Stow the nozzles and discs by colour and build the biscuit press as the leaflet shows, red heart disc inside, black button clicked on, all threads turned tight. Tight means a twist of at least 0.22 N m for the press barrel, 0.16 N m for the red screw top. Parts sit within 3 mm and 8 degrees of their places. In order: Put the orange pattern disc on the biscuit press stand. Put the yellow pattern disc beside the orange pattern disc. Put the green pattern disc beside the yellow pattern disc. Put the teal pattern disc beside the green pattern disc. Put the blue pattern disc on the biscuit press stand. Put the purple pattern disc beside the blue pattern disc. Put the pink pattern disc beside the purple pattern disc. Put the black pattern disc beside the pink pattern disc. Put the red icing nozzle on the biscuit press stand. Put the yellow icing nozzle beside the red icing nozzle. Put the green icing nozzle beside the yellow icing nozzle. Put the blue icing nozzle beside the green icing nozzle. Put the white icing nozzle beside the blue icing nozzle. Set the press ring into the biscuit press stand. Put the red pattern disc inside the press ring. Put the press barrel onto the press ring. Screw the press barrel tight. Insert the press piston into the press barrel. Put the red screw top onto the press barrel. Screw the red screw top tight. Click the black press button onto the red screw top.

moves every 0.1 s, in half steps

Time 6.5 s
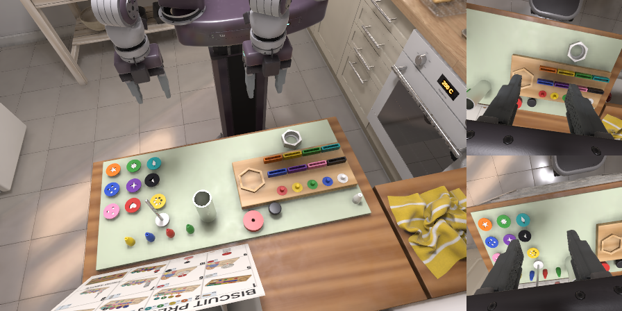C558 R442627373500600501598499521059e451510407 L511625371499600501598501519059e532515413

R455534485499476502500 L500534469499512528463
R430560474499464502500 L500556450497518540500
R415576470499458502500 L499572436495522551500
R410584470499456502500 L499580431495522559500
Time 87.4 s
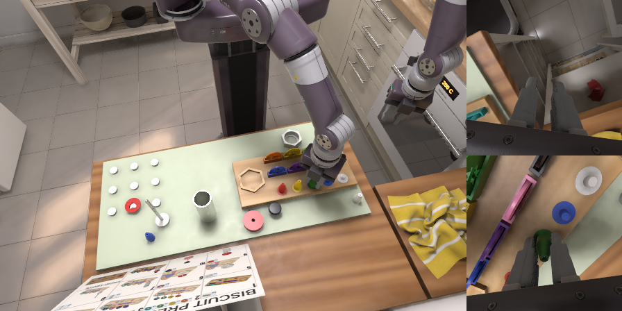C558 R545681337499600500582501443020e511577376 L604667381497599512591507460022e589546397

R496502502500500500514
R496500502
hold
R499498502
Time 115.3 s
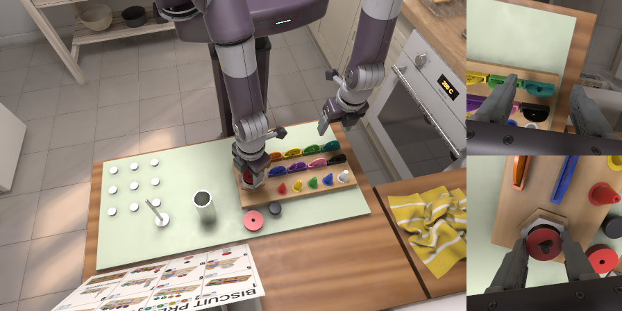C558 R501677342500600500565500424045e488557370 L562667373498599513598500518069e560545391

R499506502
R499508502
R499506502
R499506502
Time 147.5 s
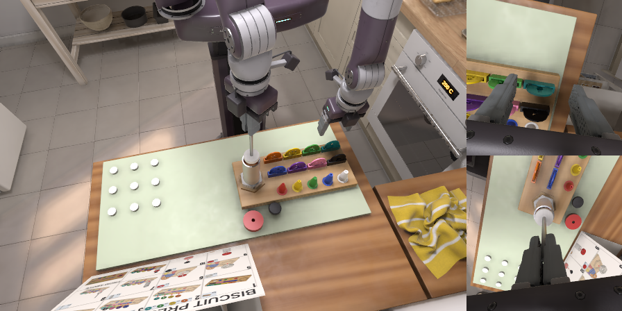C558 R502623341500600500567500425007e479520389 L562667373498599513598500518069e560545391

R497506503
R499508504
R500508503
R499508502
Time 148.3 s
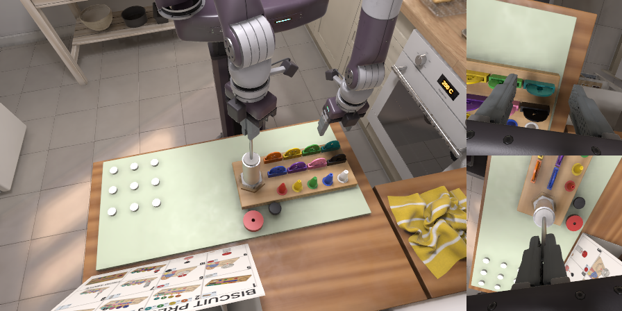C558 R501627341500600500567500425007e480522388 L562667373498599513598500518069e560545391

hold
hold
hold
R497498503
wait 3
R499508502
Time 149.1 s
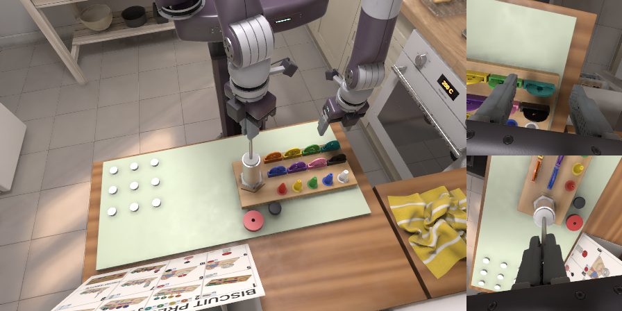C558 R501627342500600500567500425007e480521388 L562667373498599513598500518069e560545391

R499520502
R500534503
R500546503
R499552502
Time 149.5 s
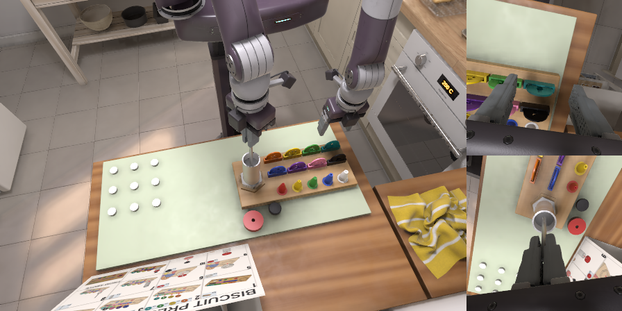C558 R501636342500600500567500425007e481525385 L562667373498599513598500518069e560545391

R499554502
R499552502
R500550503
R500544503
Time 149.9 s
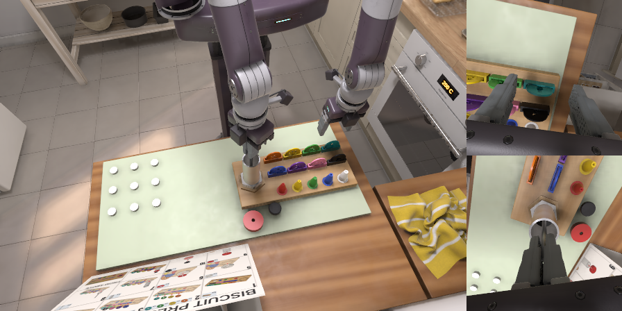C558 R501646341500600500567500425007e484533380 L562667373498599513598500518069e560545391

R497538503
R497528503
R499518502
R500510503
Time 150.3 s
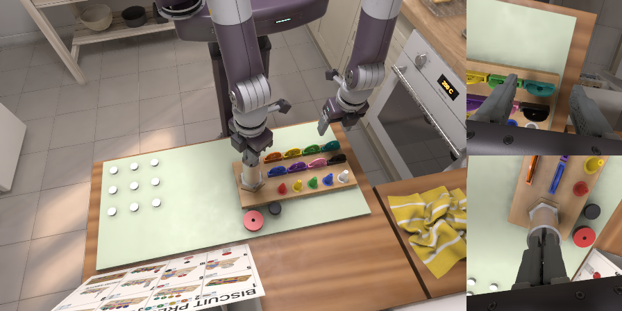C558 R501654342500600500567500425007e485538377 L562667373498599513598500518069e560545391

R500504503498500499519
hold
hold
hold
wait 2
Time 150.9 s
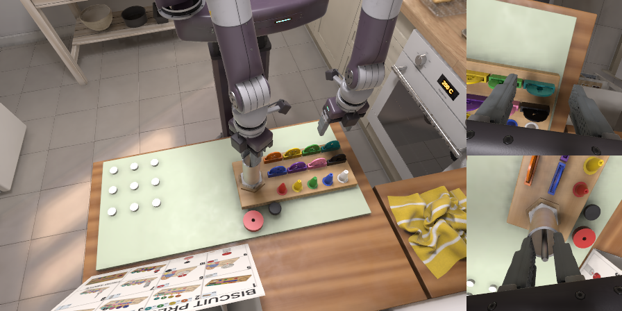C558 R501654342500600500567500425026e485538377 L562667373498599513598500518069e560545391

R499480502500496500500
R499462502500490500500
R497444503500482500500
R498432499500478500540
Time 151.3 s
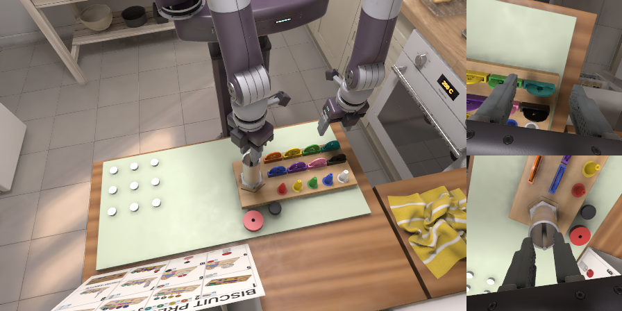C558 R501649342500600500571499429026e484533380 L562667373498599513598500518069e560545391

R500434484502476501540
R500448460502474501540
R500486426502470501510
R499522399500466500500
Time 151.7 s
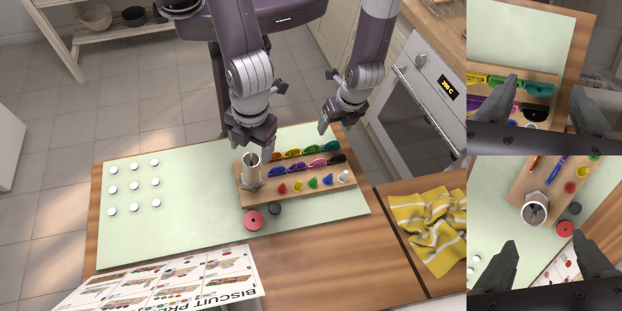C558 R501637333500600500584500447072e482531379 L562667373498599513598500518069e560545391

R499552394500464500500
R500572405497466500500
R498596441497478500500
R500614476
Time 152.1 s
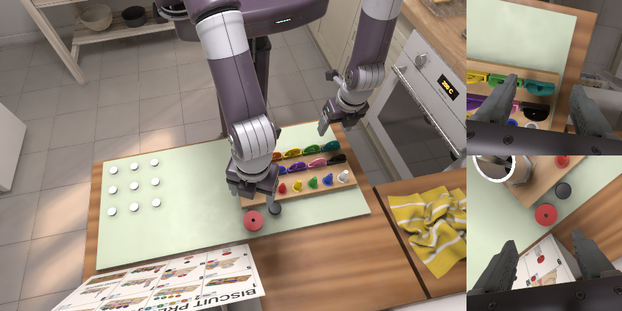C558 R501652313500600502594501467072e483553365 L562667373498599513598500518069e560545391

R500622494
R499618502
R500590503
R500558503
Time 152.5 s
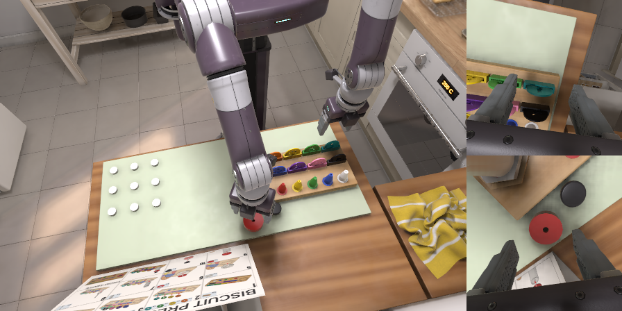C558 R501676312500600501595501467072e484573361 L562667373498599513598500518069e560545391

R500528503
hold
hold
hold
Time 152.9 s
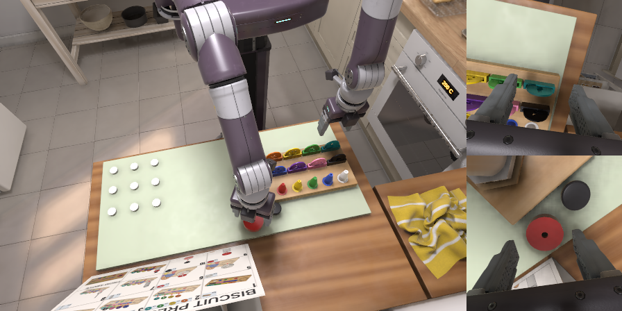C558 R501680312500600500595500467072e484576361 L562667373498599513598500518069e560545391

R499510502
R499522502
R500534503
R500538503
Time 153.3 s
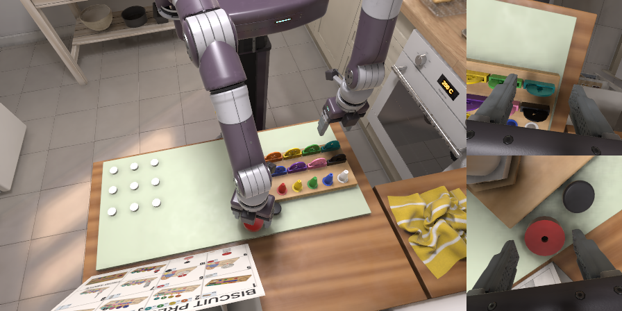C558 R501684312500600501595500467072e484580361 L562667373498599513598500518069e560545391

R500532503
R500522503498500499478
hold
R499500502
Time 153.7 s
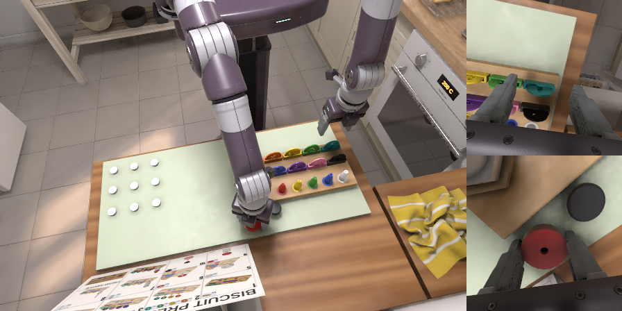C558 R502690312500600500595500467055e484586361 L562667373498599513598500518069e560545391

hold
R499496502
R499478502
R499452502
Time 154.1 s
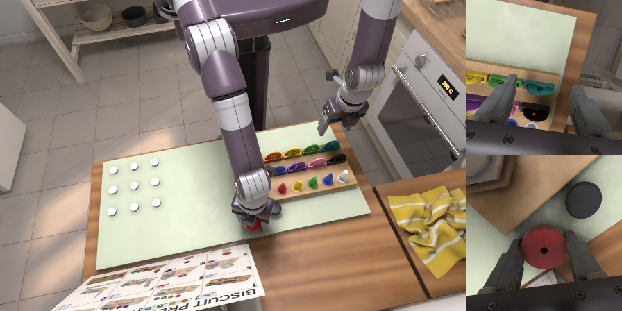C558 R502687312501600500595499467055e484584361 L562667373498599513598500518069e560545391

R499416504
R500386503
R499370507
R498368514
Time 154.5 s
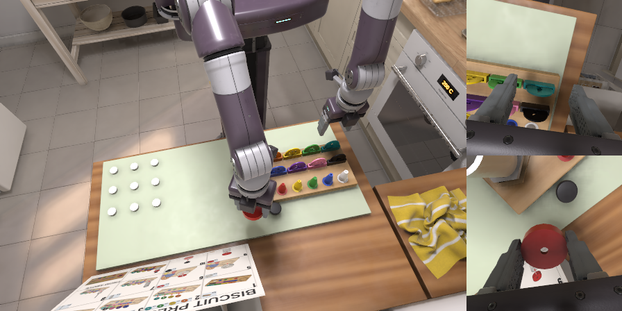C558 R502666312501600499595499467055e484563363 L562667373498599513598500518069e560545391

R498380546
R497396577
R498416601
R496434610
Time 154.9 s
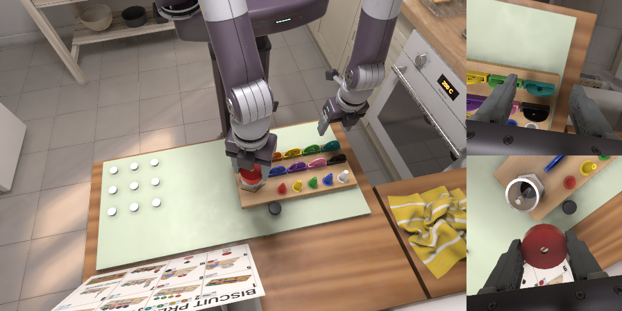C558 R501642329501600498595499468055e482538374 L562667373498599513598500518069e560545391

R497472595
R497508568
R497532537
R500538513
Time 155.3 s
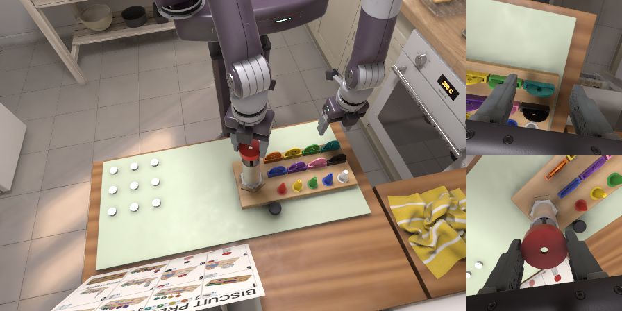C558 R501645342500600500595500467055e483531381 L562667373498599513598500518069e560545391

R499524504
hold
hold
hold
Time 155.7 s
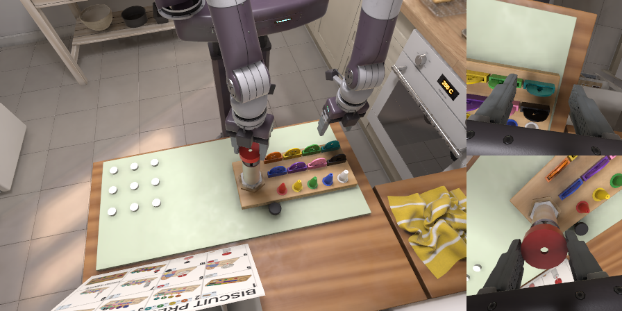C558 R501647342500600500595500467055e483533380 L562667373498599513598500518069e560545391

R500500503
R502502501
R500504503
R500506503
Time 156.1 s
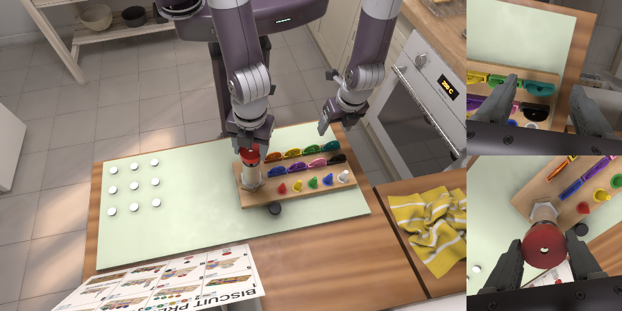C558 R501647342500600500595500467055e484534380 L562667373498599513598500518069e560545391

R500508503
R500508503
R500506503
R500506503497500500500
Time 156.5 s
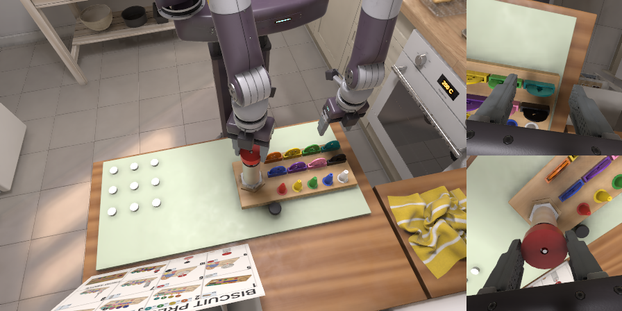C558 R501649342500600500595500467055e484535379 L562667373498599513598500518069e560545391

R499506504493500502500
R499506504492500503500
R499504504492500503500
R499506502490500502500
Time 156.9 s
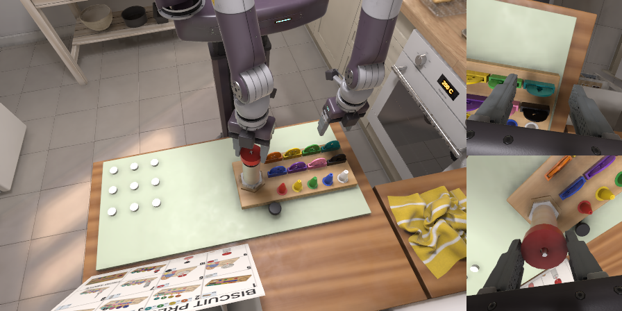C558 R502651342498600494595500467055e485535380 L562667373498599513598500518069e560545391

R499506502490500502500
R499506504492500503500
R502504504493500502500
R500506503
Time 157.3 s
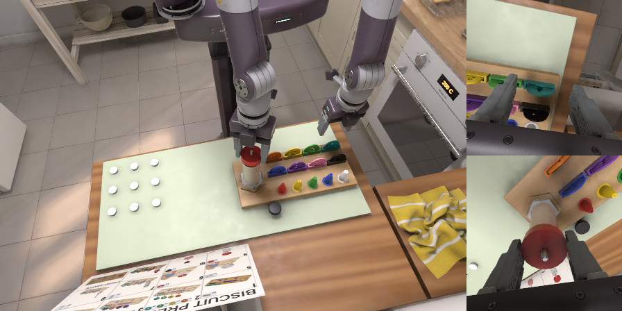C558 R502653343497599488595499468055e487536381 L562667373498599513598500518069e560545391

R499506502497500500500
R497506500
R497506500500500500500
R497504500507500498500
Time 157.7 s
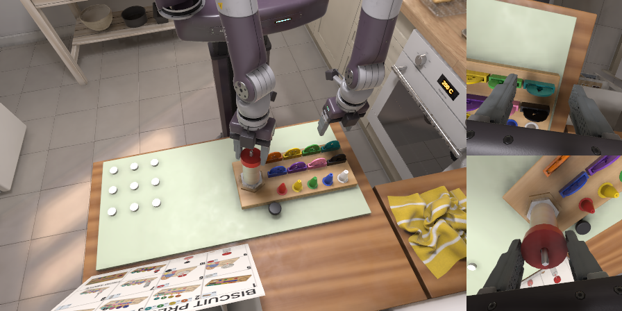C558 R501654342496599488595499468055e487537381 L562667373498599513598500518069e560545391

R497504500514500496500
R497504500517500496500
R499506502515500495500
R499506502510500495500
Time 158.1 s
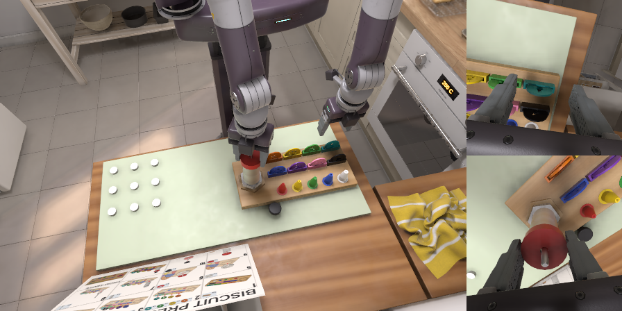C558 R501656342500600499595500467055e486539377 L562667373498599513598500518069e560545391

R499506504
hold
hold
hold
hold
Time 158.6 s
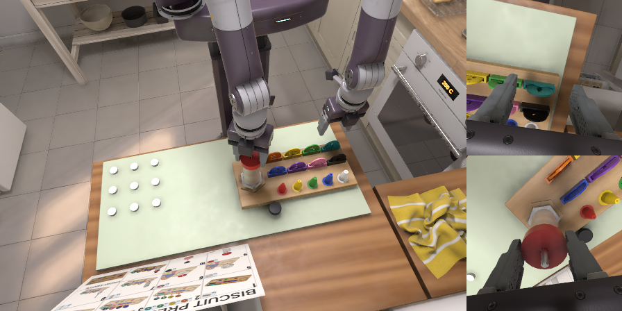C558 R501656342501600500595499468055e485540376 L562667373498599513598500518069e560545391

R499502502500540500500
R500502503500578500500
R500502503500592500500
R500502503501594498500
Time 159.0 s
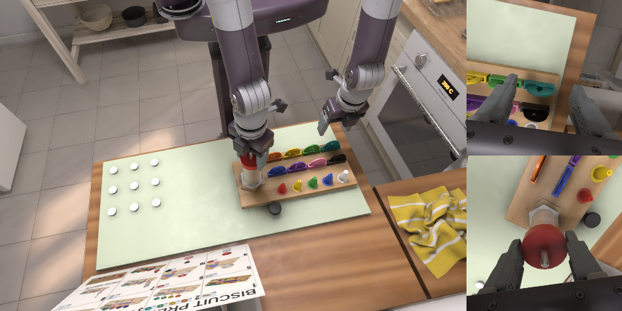C558 R502656342500600500570500429055e485540376 L562667373498599513598500518069e560545391

R499502502501594498500
R499502502500594500500
R499502502500596500500
R497502503498594499500
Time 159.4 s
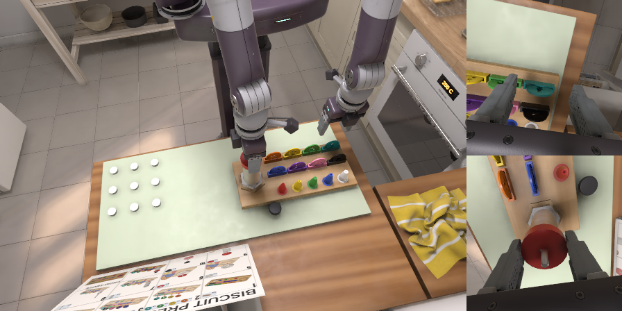C558 R502656342500600500516500401055e485540376 L563667373498599513598500518069e560545391

R497502503498594499500
R499502502500594500500
R499502502500594500500
R497502503500588500511
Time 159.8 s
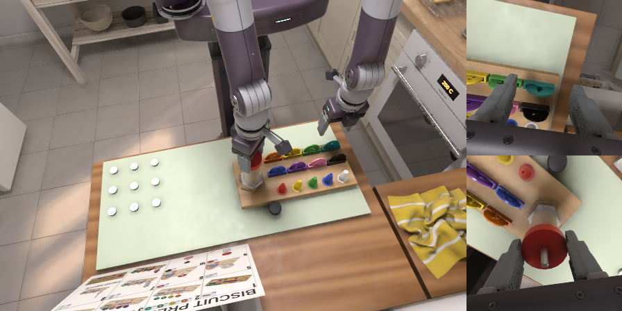C558 R502656341500600500448500415055e486540376 L563667373498599513598500518069e560545391

R497502503500556500500
hold
hold
R500498503498492499500
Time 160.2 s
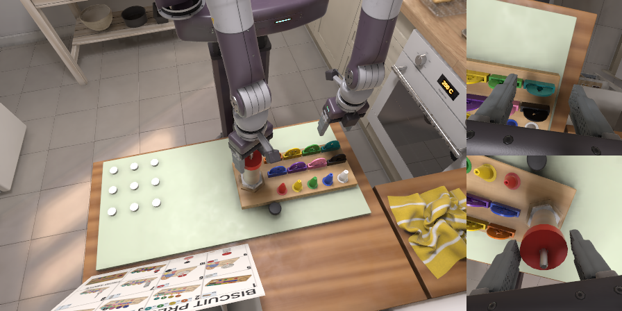C558 R501657341499600500423500436066e486540376 L562667373498599513598500518069e560545391

R500498503498454499500
R499498502500414500500
R499498502500396500500
R499498502500392500500
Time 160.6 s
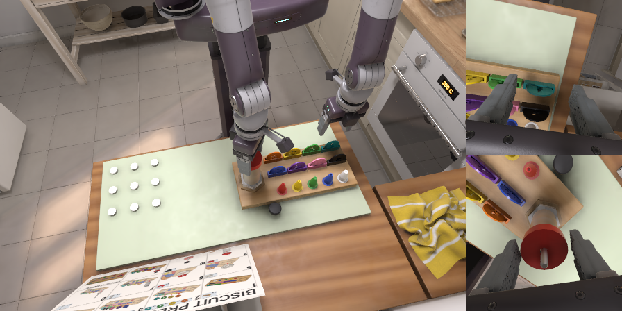C558 R501656342500600500457500410066e485540376 L562667373498599513598500518069e560545391

R499498502499392502500
R500498503499392502500
R500498503500392500500
R499500502500392500500
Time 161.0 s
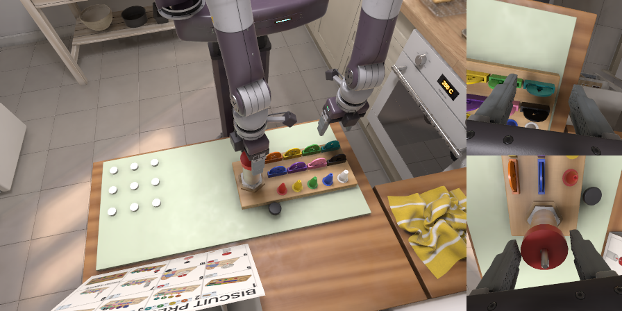C558 R501656342500600500546500411066e485540376 L562667373498599513598500518069e560545391

R499500502500390500500
R497498503500392500500
R497498503500392500500
R500498503499392502500
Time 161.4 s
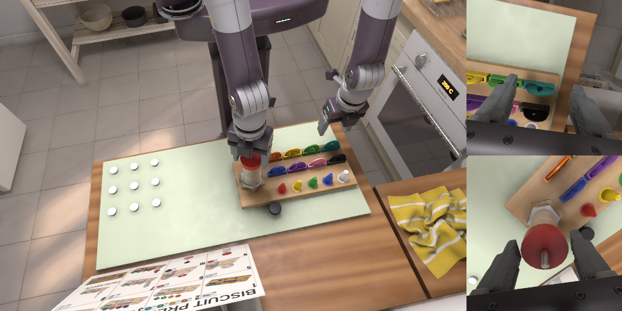C558 R501656342501600500596499474066e485540376 L562667373498599513598500518069e560545391

R500498503499392502500
R499498502500390500500
R499498502500390500500
R499498502499392502500
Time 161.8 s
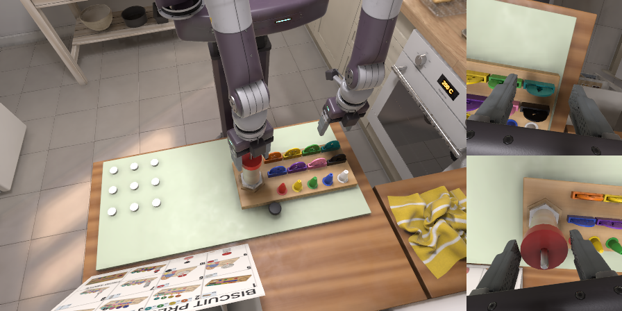C558 R501656342501600500590499544066e485540376 L562667373498599513598500518069e560545391

R497498503499392502500
R497500503500392500500
R500500503500392500500
R499498502499392502500
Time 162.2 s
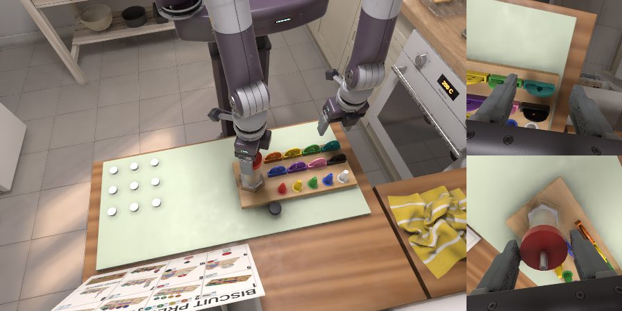C558 R501657342500600501529499596066e485541376 L562667373498599513598500518069e560545391

R499498502499392502500
R500498503500392500500
R500498503500392500500
R499498502499392502500
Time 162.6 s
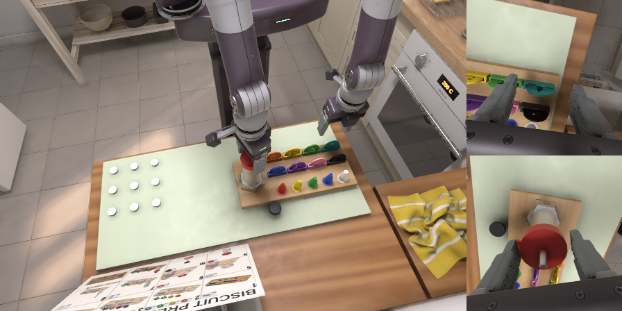C558 R501657342500600501441499581066e485541376 L562667373498599513598500518069e560545391

R499498502499392502500
R499498502500392500500
R499498502500392500500
R499498502498400499500
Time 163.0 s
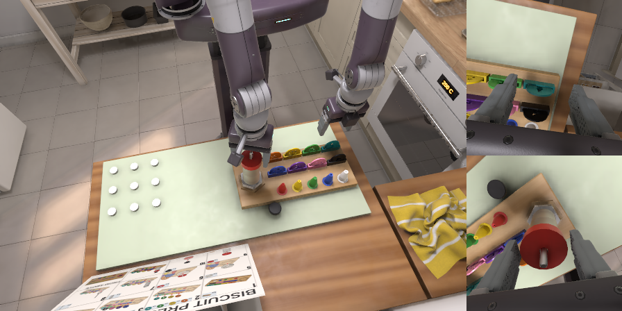C558 R501656342499600500401499511066e486541376 L562667373498599513598500518069e560545391

R499498502498438499500
R497498503500478500500
hold
R500500503500500500485
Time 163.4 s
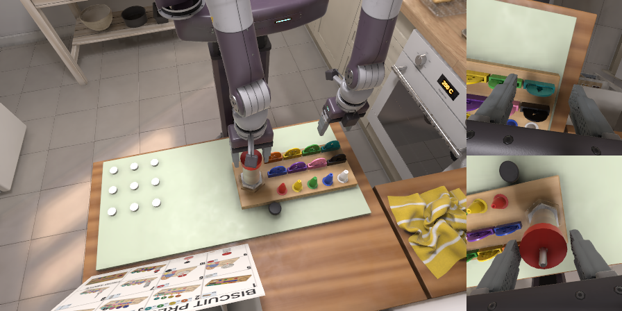C558 R501656342499600500401499483066e485540376 L562667373498599513598500518069e560545391

hold
R499498502
hold
R499498502500508500500
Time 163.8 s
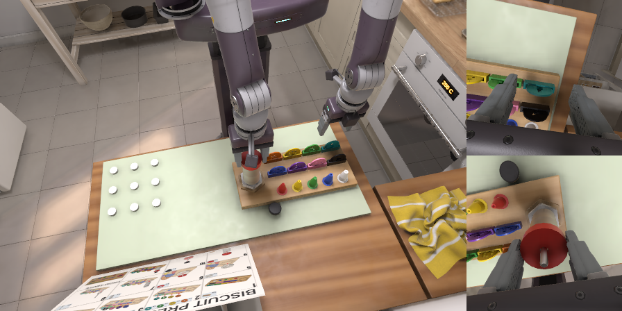C558 R501656342499600500401499483055e485540376 L563667373498599513598500518069e560545391

R499500502500546500500
R499500502500588500500
R499500502500606500500
R499500502500608500500
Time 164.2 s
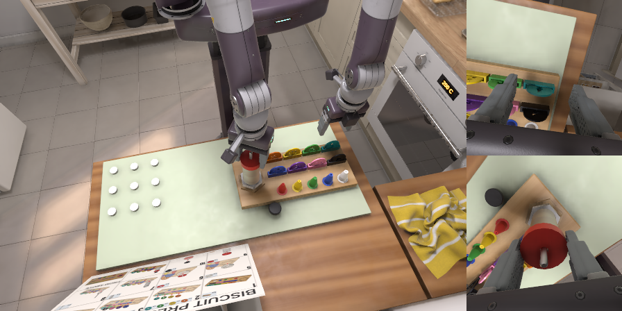C558 R501657342499600501411499547055e486541376 L563667373498599513598500518069e560545391

R499500502500608500500
R499500502500608500500
R497500503500608500500
R497500503498608499500
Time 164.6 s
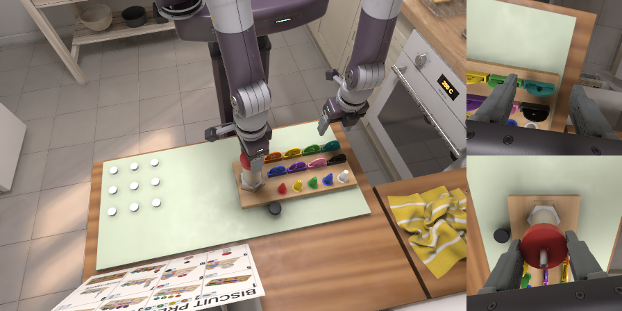C558 R501657342500600501464499593055e485541376 L563667373498599513598500518069e560545391

R497500503500608500500
R499500502500608500500e502500491 Le499502502
R499500502500608500500
R499500502500608500500
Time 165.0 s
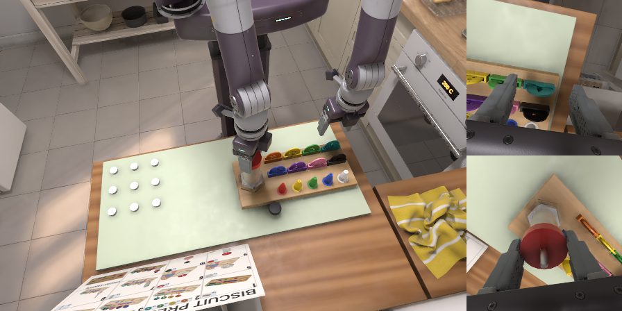C558 R501657342500600500544500590055e486540376 L563667373498599513598500518069e560545391

R499500502501608498500
R497500503501608498500
R497500503500608500500
R499500504500610500500
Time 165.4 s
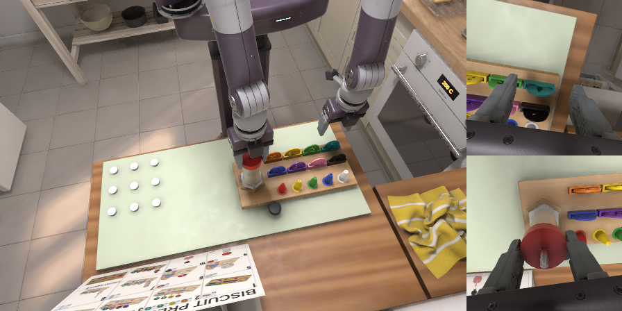C558 R501657342500600500596499529055e485540376 L562667373498599513598500518069e560545391

R500500503500610500500
R499500502500608500500
R499500502501608498500
R497500503500608500500
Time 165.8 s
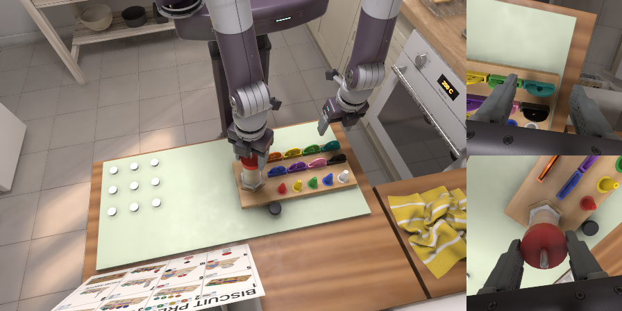C558 R501657342500600500586500450055e486540375 L562667373498599513598500518069e560545391

R497500503500608500500
R499500504500608500500
R500500503500608500500
R500500503500608500500
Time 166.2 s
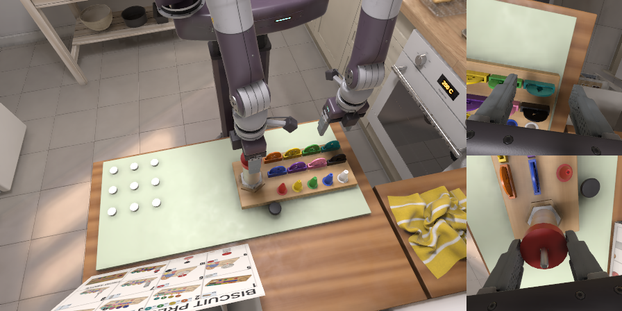C558 R501657342500600500522500402055e486540376 L562667373498599513598500518069e560545391

R499500502501608498500
R499500502498608499500
R500500503500608500500
R500500503500602500500
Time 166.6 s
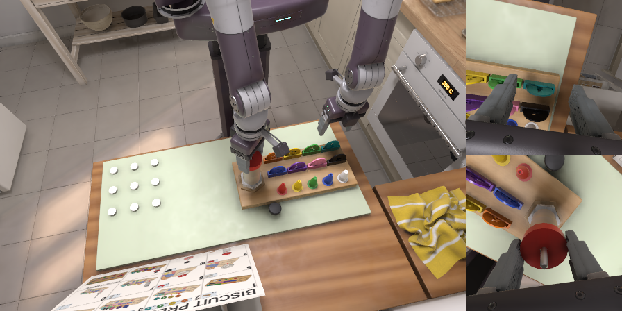C558 R501657342500600500436500423055e486540376 L562667373498599513598500518069e560545391

R499500502500564500500
R499500502500522500500
hold
hold
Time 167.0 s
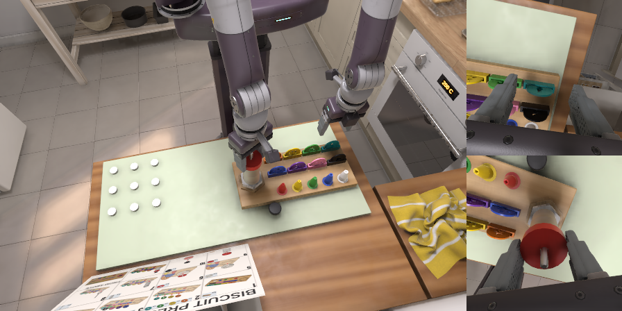C558 R501657342499600500423500437055e486540376 L562667373498599513598500518069e560545391

R499500502500500500511
hold
hold
hold
